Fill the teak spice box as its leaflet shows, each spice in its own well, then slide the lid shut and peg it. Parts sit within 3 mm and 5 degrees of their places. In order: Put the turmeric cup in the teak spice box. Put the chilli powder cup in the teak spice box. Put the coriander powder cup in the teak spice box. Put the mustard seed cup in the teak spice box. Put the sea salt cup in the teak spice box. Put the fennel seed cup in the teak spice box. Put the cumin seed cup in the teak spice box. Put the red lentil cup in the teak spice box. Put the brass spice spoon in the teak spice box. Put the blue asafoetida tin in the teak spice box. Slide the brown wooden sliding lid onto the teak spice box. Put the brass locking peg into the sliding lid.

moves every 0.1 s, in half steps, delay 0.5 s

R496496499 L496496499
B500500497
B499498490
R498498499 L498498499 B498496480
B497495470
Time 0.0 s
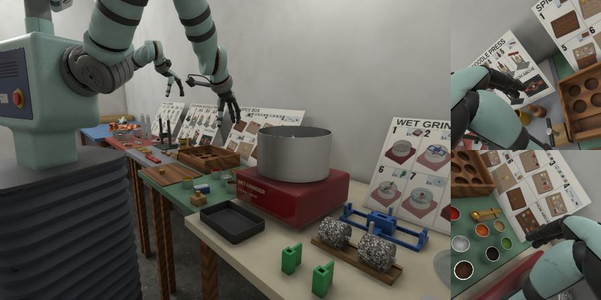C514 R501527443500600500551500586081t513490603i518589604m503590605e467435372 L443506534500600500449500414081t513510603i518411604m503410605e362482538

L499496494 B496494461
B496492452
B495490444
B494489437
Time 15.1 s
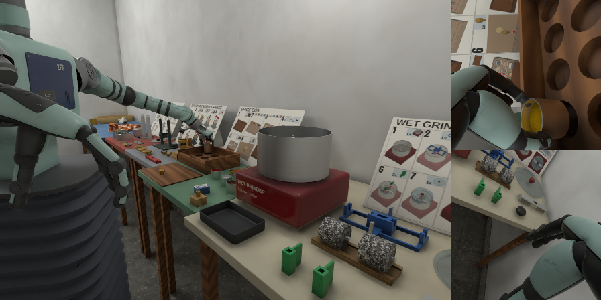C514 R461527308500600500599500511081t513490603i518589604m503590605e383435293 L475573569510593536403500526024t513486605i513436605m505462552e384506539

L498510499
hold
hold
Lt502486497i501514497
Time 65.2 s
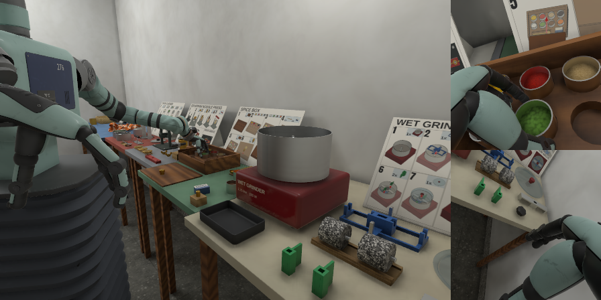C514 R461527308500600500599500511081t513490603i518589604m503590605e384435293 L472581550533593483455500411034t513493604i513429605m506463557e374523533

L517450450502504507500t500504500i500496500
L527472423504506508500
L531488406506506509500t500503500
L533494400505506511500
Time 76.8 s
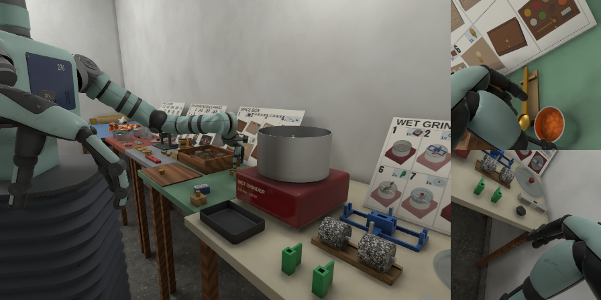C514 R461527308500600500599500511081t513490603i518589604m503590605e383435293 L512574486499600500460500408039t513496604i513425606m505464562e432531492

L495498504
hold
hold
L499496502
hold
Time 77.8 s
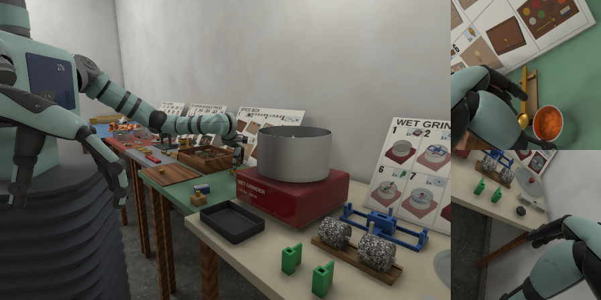C514 R461527308500600500599500511081t513490603i518589604m503590605e383435293 L511575486500600500460500409039t513496604i513425606m505464562e432531492

L498512503t500496500i500504500
Lt500499500i500501500
L497498500t500495500i500505500
Lt501488499i501512499m500500497
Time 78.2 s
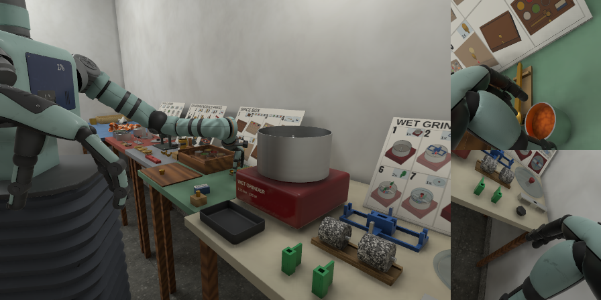C514 R461527308500600500599500511081t513490603i518589604m503590605e383435293 L512581486499600500460500409037t513494604i513427606m505464562e432532491

Lt500497500i500504500m500499500
Li500501500m500500501
Lt500493499i500508499m500500501
Lt501484498i502516497m500500497
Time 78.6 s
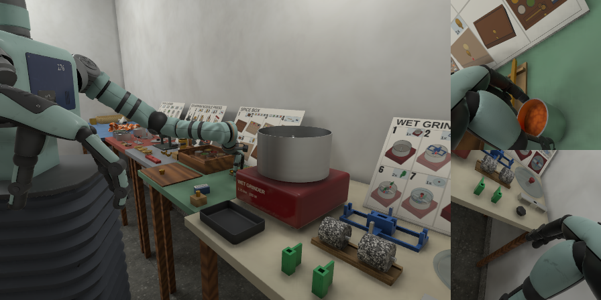C514 R461527308500600500599500511081t513490603i518589604m503590605e383435293 L512583486500600500460500409031t513491605i513430606m505464562e432532491

Lt501479496i502520495m500500497
L499492502m500500497
L499472502t502478495i502521495m500500497
L496450502
L495428504m500500497e503488512
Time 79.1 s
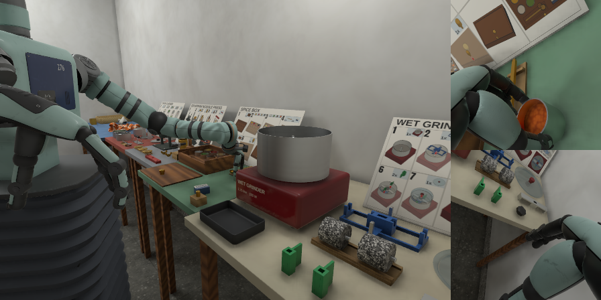C514 R461527308500600500599500511081t513490603i518589604m503590605e383435293 L512583486500600500460500409026t513488604i513435605m505463562e432532491

L494414508e504484515
L485426527
L472448549t502479495m500500498
L460472572
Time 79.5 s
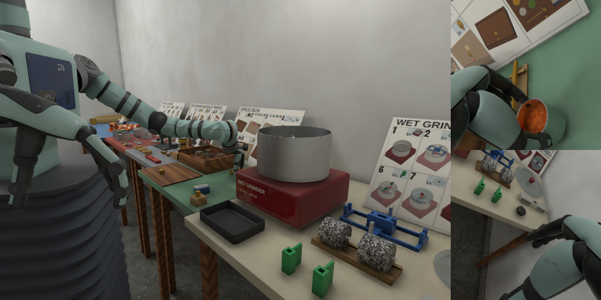C514 R461527308500600500599500511081t513490603i518589604m503590605e383435293 L512579486500600500460500409024t513486604i513436605m505463558e432532492

L451488591
L447496595m500499499e444498570
L446498594
L449500589
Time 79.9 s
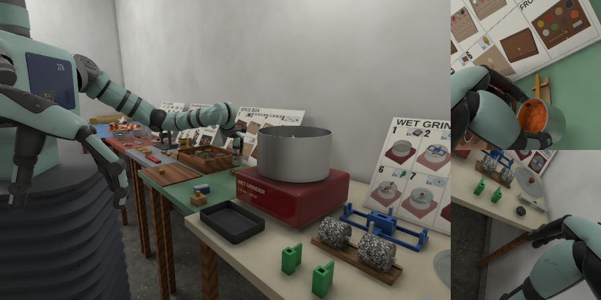C514 R461527308500600500599500511081t513490603i518589604m503590605e383435293 L510564489500600500459500409024t513486604i514436605m505463555e431530495

L454508580
L466528560
L477546538
L489548519
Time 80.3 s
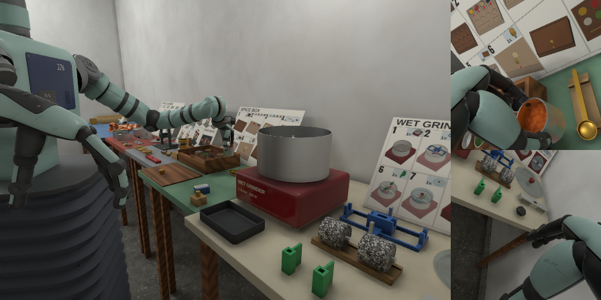C514 R461527308500600500599500511081t513490603i518589604m503590605e383435293 L500561506500600500459500409024t513486604i514436605m505463554e421531509

L496540505
L498522499
hold
hold
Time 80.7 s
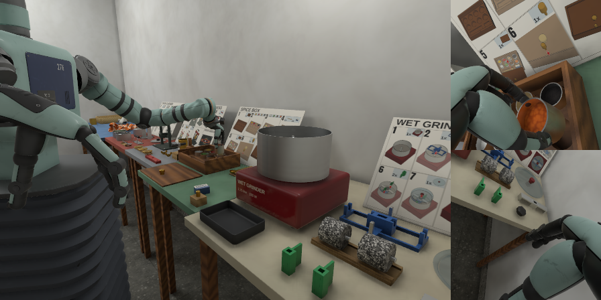C514 R461527308500600500599500511081t513490603i518589604m503590605e383435293 L491564523500600500459500409024t513486604i514436605m505462553e409530519

hold
hold
L497506500
L497514500
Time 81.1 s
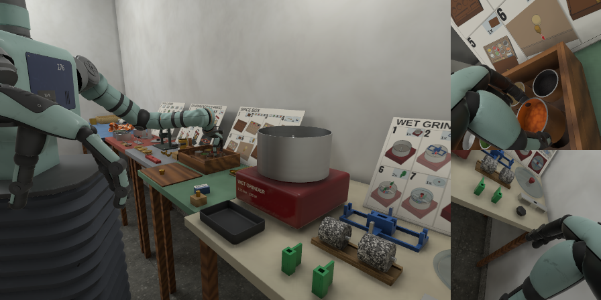C514 R461527308500600500599500511081t513490603i518589604m503590605e383435293 L490573526499600500460500409024t513486604i514436605m505462553e406532519

L498516499
L498516499
L497520500
L497520500e499500502
L498512499
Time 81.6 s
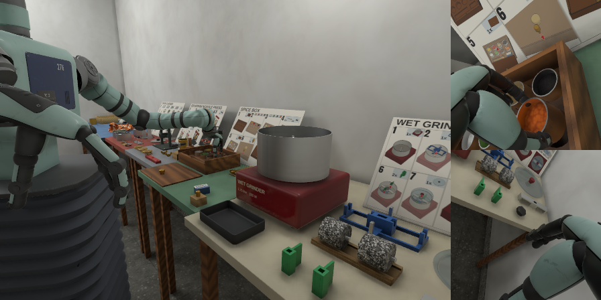C514 R461527308500600500599500511081t513490603i518589604m503590605e383435293 L490574526500600500460500409024t513486604i514436605m505462553e406532519

hold
hold
L497498500t503484497i501516497
Lt501495499i500506499
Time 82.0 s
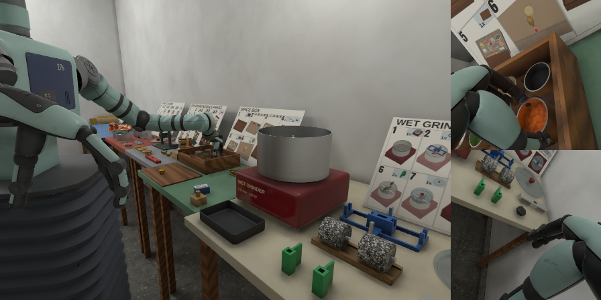C514 R461527308500600500599500511081t513490603i518589604m503590605e383435293 L490579526500600500460500408024t513486604i514436605m505462553e406533518

Lt500501500i500499500
Lt499501500i500499500
Lt499501500i500498500
Lt499502500i500498500
Lt500506500i501495500m500500501
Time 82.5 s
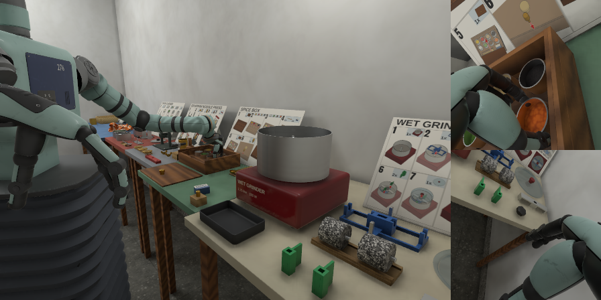C514 R461527308500600500599500511081t513490603i518589604m503590605e383435293 L490581526500600500460500409024t513486604i513436605m505462553e406533518

Lt500505500i500496500m500501505
Lt500503500m500500505
Li499499500m500500505
L498492499m500500505
L498472499
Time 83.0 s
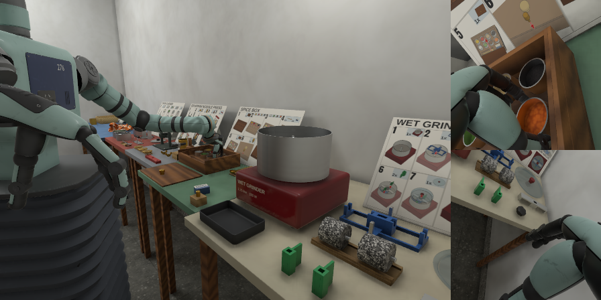C514 R461527308500600500599500511081t513490603i518589604m503590605e384435293 L490581526500600500460500409029t513489604i513432605m505462553e406533518

L500450500500502500500t500499500
L500440500500506500500
L502444497502512501500t500497500i500503500
L506464495502522501500t500492500i500508500
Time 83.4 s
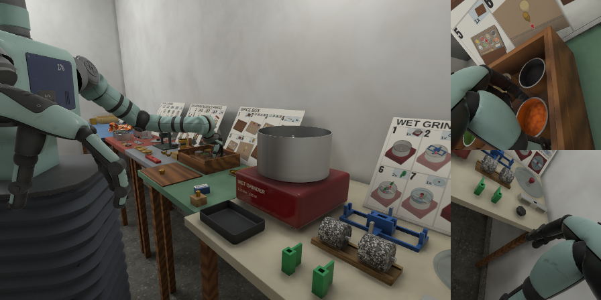C514 R461527308500600500599500511081t513490603i518589604m503590605e383435293 L489580526500600500460500409035t513493604i513429605m505463560e406533518

L509484492502532504500t500488500i500512500
L510494490502536504500t500489500i500511500
L512496491502536504500t500499500i500502500
L512496491502536504500t501492498i501509498m500500499
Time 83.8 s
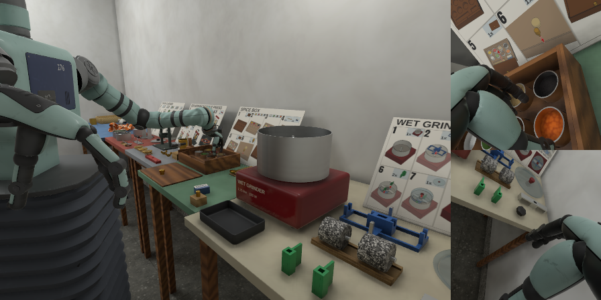C514 R461527308500600500599500511081t513490603i518589604m503590605e383435293 L490571525500600500457500410034t513493604i513429605m505463562e406531520

L510496490503536502500t500498500i500503500m500500501
L510498490502538501500t500497500
L510498490502538501500t500497500i500503500m500501500e496482512
L510496490503536502500t501488497i502512496m500500497
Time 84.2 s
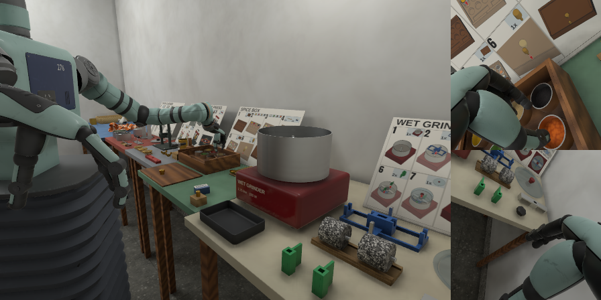C514 R461527308500600500599500511081t513490603i518589604m503590605e384435293 L493568523497600503434500425017t513482604i513441605m505463562e406527523

L510496490503536502500t500499500i500501500m499500500
L510498490504538501500t499503501i499495501m500500501
L510496490503538500500
L510496490503536500500
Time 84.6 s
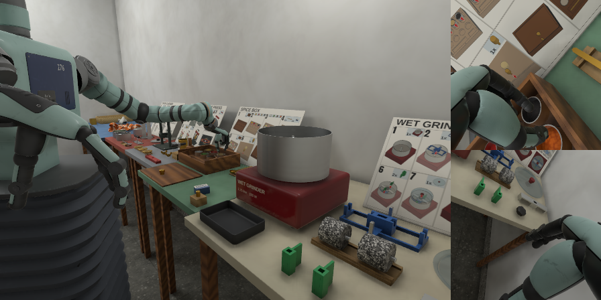C514 R461527308500600500599500511081t513490603i518589604m503590605e383435293 L495568521496600506417500444013t513479604i513444605m505463563e405525525

L510498490504536501500
L510498490504536501500
L510496490503538500500
L510496490504538498500
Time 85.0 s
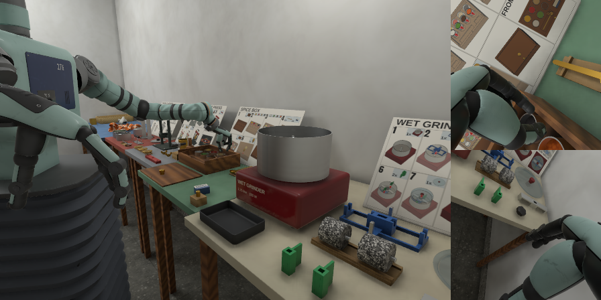C514 R461527308500600500599500511081t513490603i518589604m503590605e383435293 L498568519497599510405500470009t513476604i513446605m505464562e405522527

L510496490504536498500
L509498492506536499500
L508498489506538499500
L508496489504538498500
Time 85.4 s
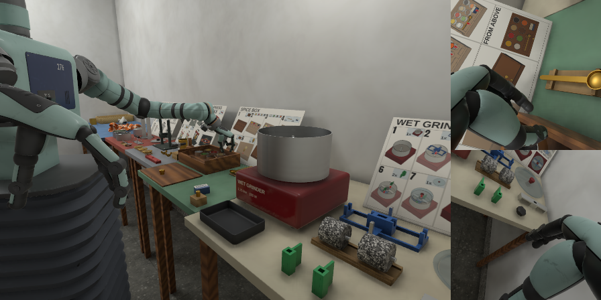C514 R461527308500600500599500511081t513490603i518589604m503590605e383435293 L501568517500599514400500501012t513478604i513444605m506464562e406519528

L510496490504538498500
L509498492504538498500
L509498492504536498500
L509496492502536497500
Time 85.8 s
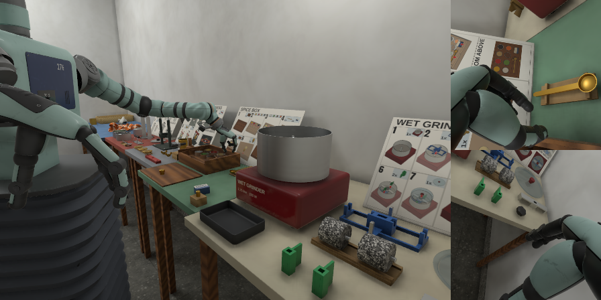C514 R461527308500600500599500511081t513490603i518589604m503590605e383435293 L503568515505598518403500526012t513478604i513444605m506464562e407518528

L509496492502536497500
L510500490502536497500
L511508488502532497500
L517526483502524497500
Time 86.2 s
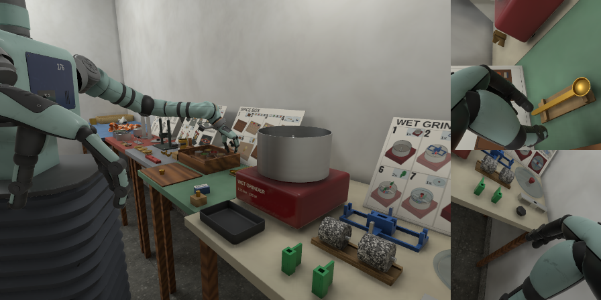C514 R461527308500600500599500511081t513490603i518589604m503590605e383435293 L506568513511598518415500553012t513478604i513444605m506464562e410517527

L521542481503514500500
L520544483503506500500
L516536485501502498500
L506520492
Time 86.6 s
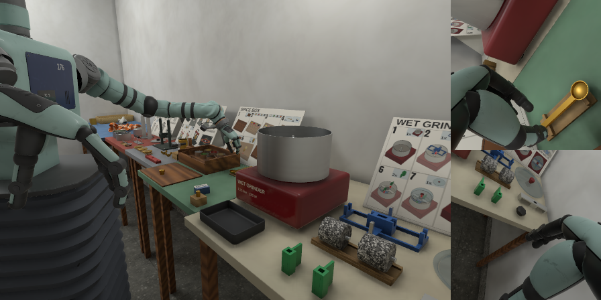C514 R461527308500600500599500511081t513490603i518589604m503590605e383435293 L509569510519597515434501576012t513478604i513444605m506464562e415519523

hold
L497496500
hold
L499500502
